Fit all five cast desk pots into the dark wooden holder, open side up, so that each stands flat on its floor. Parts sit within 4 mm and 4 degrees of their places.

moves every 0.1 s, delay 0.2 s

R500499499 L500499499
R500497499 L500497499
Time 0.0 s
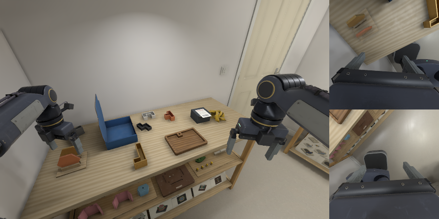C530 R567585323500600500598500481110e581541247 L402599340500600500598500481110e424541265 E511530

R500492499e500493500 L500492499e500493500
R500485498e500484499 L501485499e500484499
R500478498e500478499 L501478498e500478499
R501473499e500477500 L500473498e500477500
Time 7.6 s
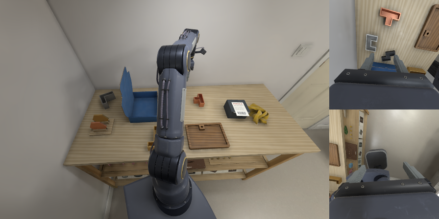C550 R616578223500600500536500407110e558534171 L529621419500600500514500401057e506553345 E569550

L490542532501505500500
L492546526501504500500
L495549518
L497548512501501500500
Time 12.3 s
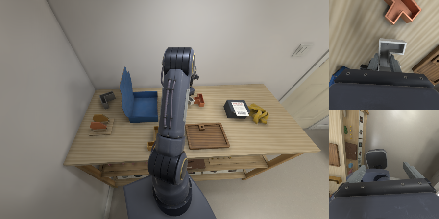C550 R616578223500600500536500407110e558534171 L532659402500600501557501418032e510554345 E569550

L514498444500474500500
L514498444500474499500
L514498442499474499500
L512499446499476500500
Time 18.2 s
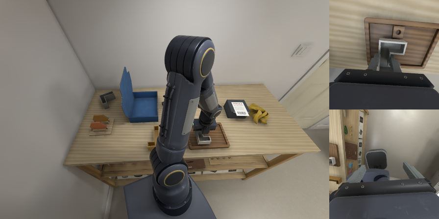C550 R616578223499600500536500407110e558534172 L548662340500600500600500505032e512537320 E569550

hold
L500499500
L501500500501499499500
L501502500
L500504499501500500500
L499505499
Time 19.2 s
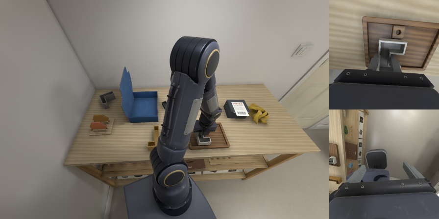C550 R616578223500600500536500407110e558534172 L549665340500600501600500505032e515537321 E569550

L499505500
L499505500
L499505499
L500504499
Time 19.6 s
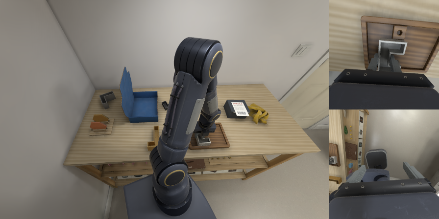C550 R616578223500600500536500407110e558534172 L548667340500600501600500505032e518538322 E569550

L499503499
L499499500
hold
hold
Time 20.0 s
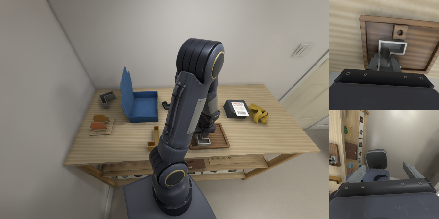C550 R616578223500600500536500407110e558534172 L549669340500600500600500505032e520539323 E569550

hold
hold
hold
L499499499500500500515
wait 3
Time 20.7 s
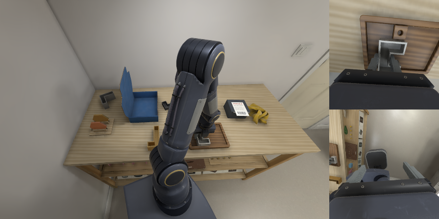C550 R616578223500600500536500407110e558534172 L548669340500600501600500505032e519539323 E569550

hold
hold
L500489500
L498480502500499500540
L488475516500497500540
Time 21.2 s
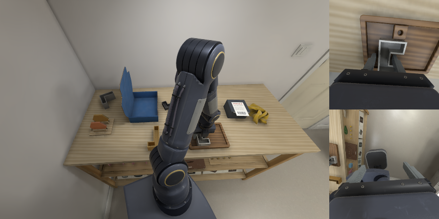C550 R616578223500600500536500407110e558534172 L548669340500600501600500505047e519539323 E569550

L477479532500495500540
L469486545500494500540
L467494547500493500540
L466498549500493500534
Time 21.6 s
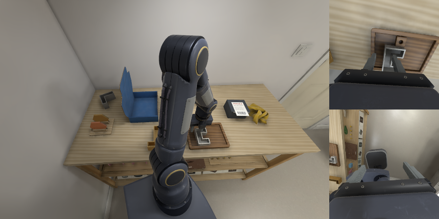C550 R616578223500600500536500407110e558534172 L543659349500600501600500510049e509536320 E569550

L466499548500493500500
L466500547500493500500
L466500547501493500500
L466500548501493500500
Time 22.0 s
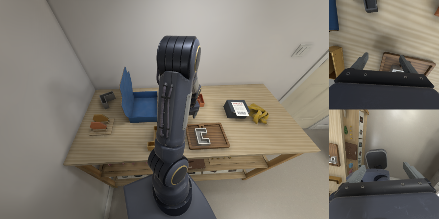C550 R616578223499600500536500407110e559534172 L529659369500600500598500520091e507538325 E569550

L467500547500493500500
L466502548500492500500
L468504545501493500500
L474508536501495500500
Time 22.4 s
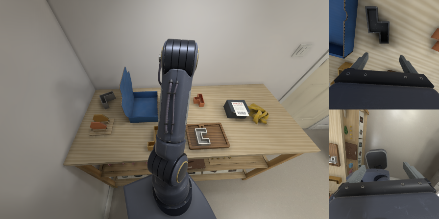C550 R616578223500600500536500407110e559534172 L517659387500600500596500529091e508543333 E569550

L481510525500496500500
L491507512
L497501504
hold
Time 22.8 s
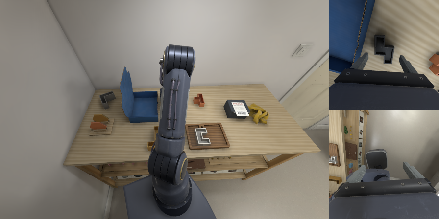C550 R616578223500600500536500407110e559534171 L506663403500600499593500537091e509552343 E569550

hold
hold
L500508498500500500492
L500516498
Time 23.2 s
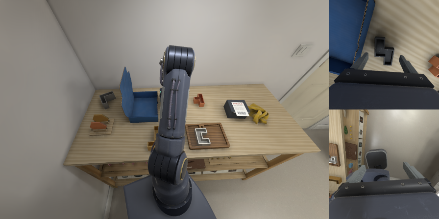C550 R616578223500600500536500407110e559534172 L506663404500600500593500537091e509553344 E569550

L500519498
L499516499
L499514499
L500512499501500500472
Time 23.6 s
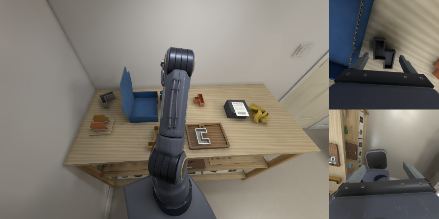C550 R616578223500600500536500407110e559534171 L506669403500600499593500537083e510555347 E569550

L500508499
hold
hold
hold
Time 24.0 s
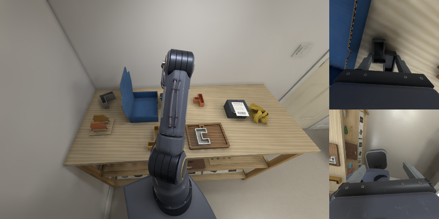C550 R616578223500600500536500407110e559534172 L506673403500600500593500537066e510558349 E569550

L506490493500505500500
L513480486500512500500
L523475476501521500500
L531478467500529500500
L537483463500534500500
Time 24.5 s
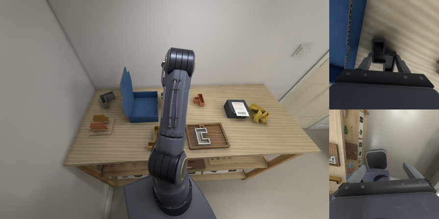C550 R616578223500600500536500407110e559534171 L508670401500600500595500530066e510555346 E569550

L537487463500534500500
L538488463500534500500
L537489463499534501500
L537489462499535500500
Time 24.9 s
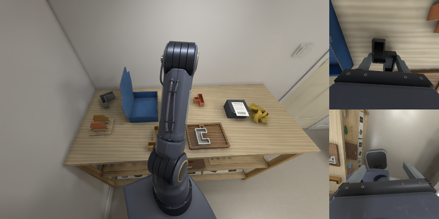C550 R616578223500600500536500407110e559534172 L523663387500600501599500485066e509545336 E569550

L537489461500535500500
L536489463500534500500
L538489462499534500500
L538490462499534500500
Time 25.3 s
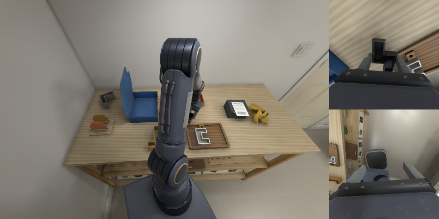C550 R616578223500600500536500407110e558534172 L538658372500600501580500440066e508541329 E569550

L537492463500534500500
L537497462500535500500
L535503465500532500500
L526511474500524500500
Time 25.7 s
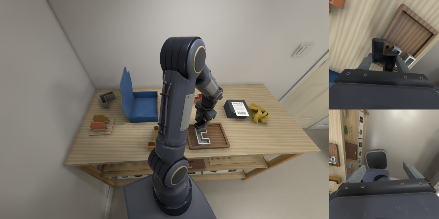C550 R616578223500600500536500407110e558534172 L552655359500600500547500412066e510539326 E569550

L514515485499513499500
L505512493499506499500
hold
hold
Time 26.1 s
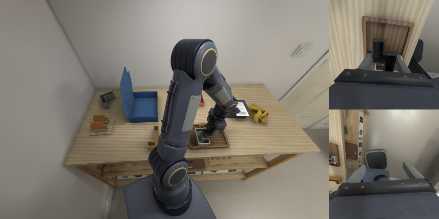C550 R616578223500600500536500407110e558534172 L565659346499600500507500400066e517541327 E569550

hold
hold
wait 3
L499500500
L499502500
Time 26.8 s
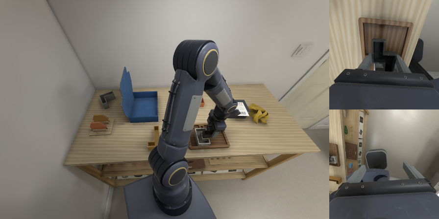C550 R616578223500600500536500407110e558534172 L565660345500600500506500400066e518541327 E569550

L499504500
L499505499
L498505499
L499506499
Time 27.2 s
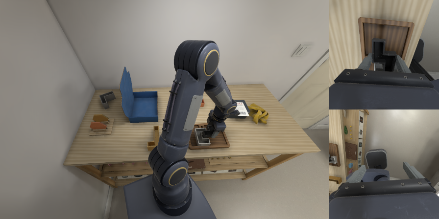C550 R616578223500600500536500407110e558534172 L565661346500600500506500400066e518542328 E569550

L499505500
L499505500
L499505500
L499505499
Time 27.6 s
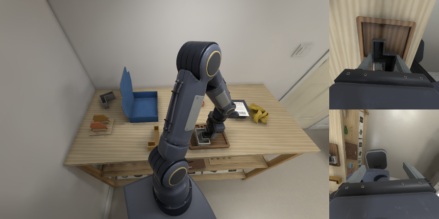C550 R616578223500600500536500407110e558534172 L565664346500600500506500400066e520543329 E569550

L499505499
L499505499
L499506500
L500505500
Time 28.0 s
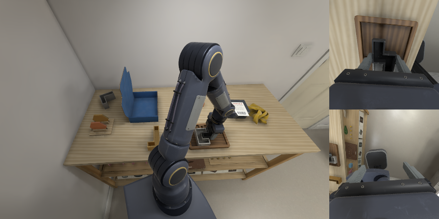C550 R616578223500600500536500407110e558534172 L565666346500600500506500400066e522544330 E569550

L500505500
L499505499
L499505499
L499504499
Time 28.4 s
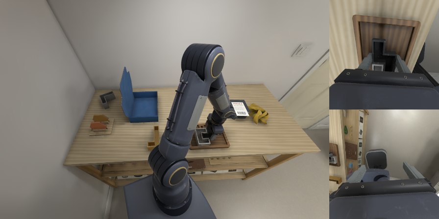C550 R616578223500600500536500407110e558534172 L565669346500600500506500400066e524545331 E569550

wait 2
L499501500500500500515
hold
L499500500
hold
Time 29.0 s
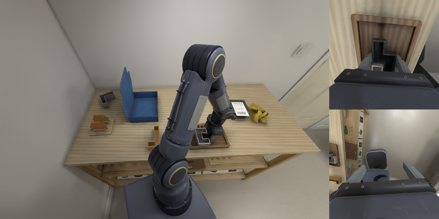C550 R616578223500600500536500407110e558534172 L565670346500600500506500400066e525546331 E569550

hold
hold
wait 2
L500486499
L499474502500498499510
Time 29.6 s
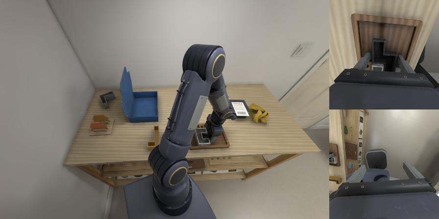C550 R616578223500600500536500407110e558534172 L565670346500600500506500400081e525546331 E569550

L498470518501488499500
L497475536500478500500
L497484548500471500500
L496491552500468500500
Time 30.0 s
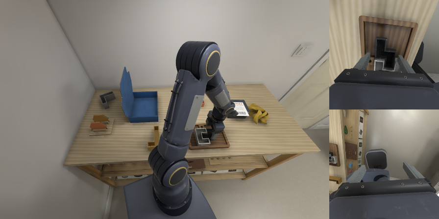C550 R616578223500600500536500407110e558534172 L565662349501600500512500401082e519542329 E569550

L495495554500467501500
L496496555500467500500
L496497554500467500500
L496497554501467500500
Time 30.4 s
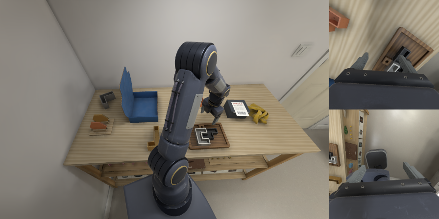C550 R616578223500600500536500407110e558534172 L564657370500600500554500416091e520545332 E569550

L496496554501467500500
L496497553501467500500
L496499554500467500500
L497501550500469500500
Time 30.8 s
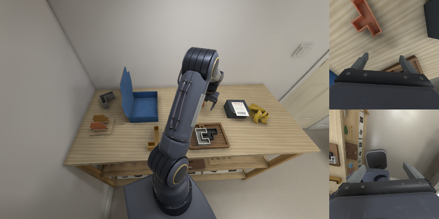C550 R616578223500600500536500407110e558534171 L562656392500600500587500450091e525553340 E569550

L497505541501475500500
L498508528501482499500
L498506514501491499500
L499501505
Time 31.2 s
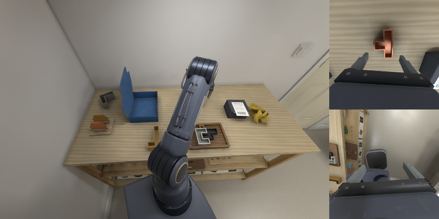C550 R616578223500600500536500407110e558534171 L561657413499600499600501492091e531565348 E569550

L500498500501500500500
hold
L500499498500500500500
hold
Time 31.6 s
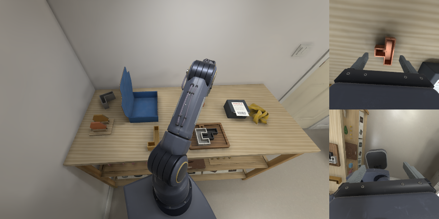C550 R616578223500600500536500407110e558534171 L561659417500600500600500500091e532569351 E569550

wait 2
L499510499500500500492
L499520499
L499524499
L499518499
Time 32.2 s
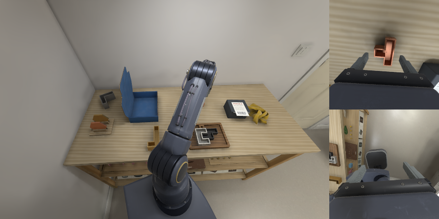C550 R616578223500600500536500407110e558534171 L561662417500600500600500500091e532570351 E569550

L499511499
L499503499
hold
L499498499500500500472
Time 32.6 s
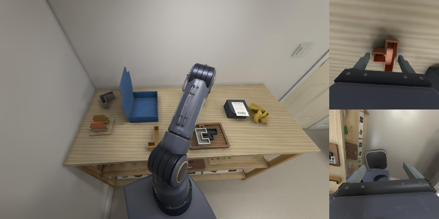C550 R616578223500600500536500407110e558534171 L561668417500600500600500500083e533573353 E569550

hold
hold
hold
hold
hold
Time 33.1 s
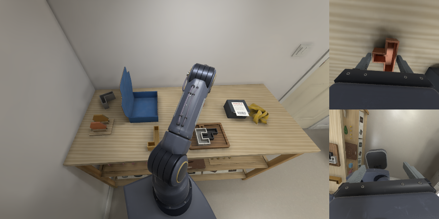C550 R616578223500600500536500407110e558534171 L561668417500600500600500500074e533574353 E569550

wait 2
L501486490501505500500
L503475478501511500500
L506471462500520500500
L508478450499526500500
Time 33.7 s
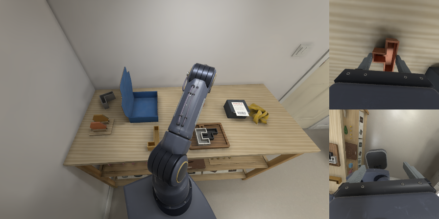C550 R616578223500600500536500407110e558534171 L561667416500600500600500498066e533572352 E569550

L510482443500530500500
L509485441500531500500
L509487442499531500500
L509487441499532500500
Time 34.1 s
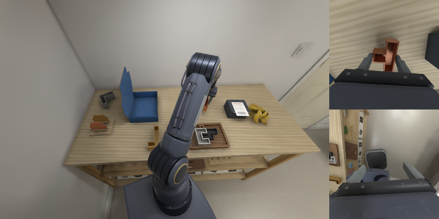C550 R616578223500600500536500407110e558534171 L564658397500600501593500464066e529556342 E569550

L510488441500532500500
L509488441500532500500
L509489442500532500500
L509490441499532501500
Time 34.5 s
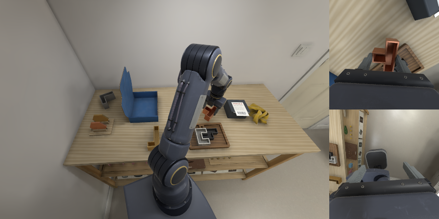C550 R616578223500600500536500407110e558534172 L568653374500600501568500427066e523545332 E569550

L509494441499531501500
L509500444500530500500
L506510458500522500500
L503516474499514500500
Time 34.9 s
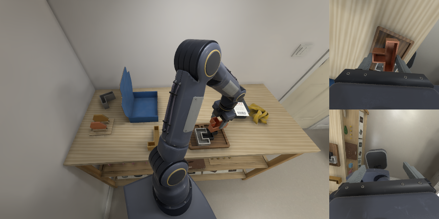C550 R616578223500600500536500407110e558534172 L572650350500600500529500404066e518540325 E569550

L501513488499506500500
hold
hold
hold
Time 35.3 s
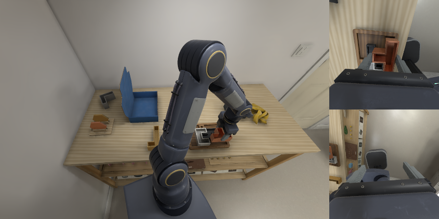C550 R616578223500600500536500407110e558534172 L574655338500600500506500400066e521540324 E569550

hold
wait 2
L499500499500501500500
L498501499
L498502500
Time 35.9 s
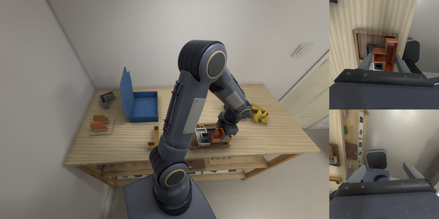C550 R616578223500600500536500407110e558534172 L574655338500600500506500400066e521540324 E569550

L498504500
L499505500
L499505499
L499504499
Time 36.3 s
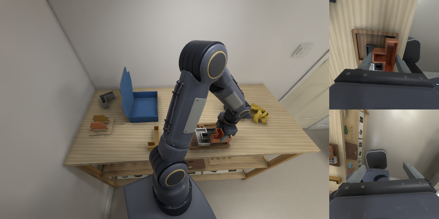C550 R616578223500600500536500407110e558534172 L574656338500600500505500400066e521541324 E569550

L499505499
L499505500
L499505500
L499505500
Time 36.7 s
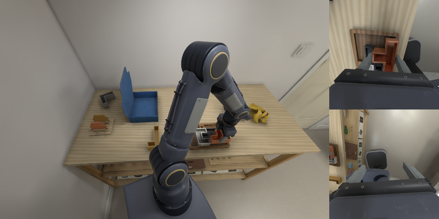C550 R616578223500600500536500407110e558534172 L574659337500600500505500400066e523541325 E569550

L499505499
L500505499
L500505500
L499505500
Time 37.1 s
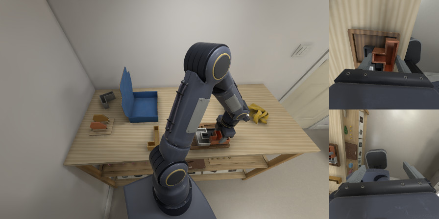C550 R616578223500600500536500407110e558534172 L574661337500600500505500400066e525542326 E569550

L499505500
L499504499
L499504499
L499505499
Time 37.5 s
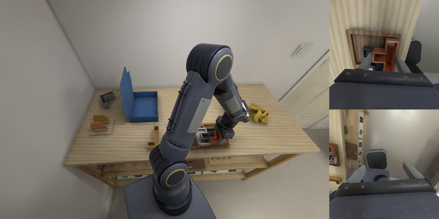C550 R616578223500600500536500407110e558534172 L574664338500600500505500400066e527543326 E569550

L499504500
hold
L499499500
hold
hold
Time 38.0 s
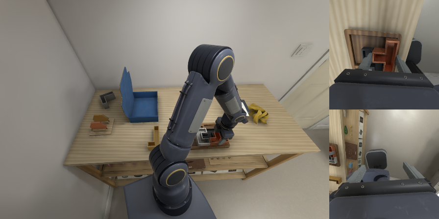C550 R616578223500600500536500407110e558534172 L574665338500600500505500400066e528544327 E569550

hold
hold
hold
L499499499500500500515
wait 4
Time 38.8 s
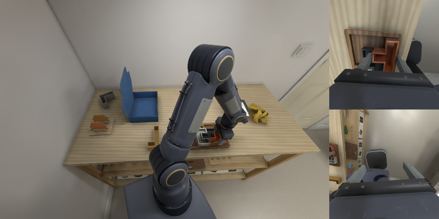C550 R616578223500600500536500407110e558534172 L574665338500600500505500400077e528544327 E569550

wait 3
L500489500
L499479497500498500476
L493472485500487500500
L487471471500475500500
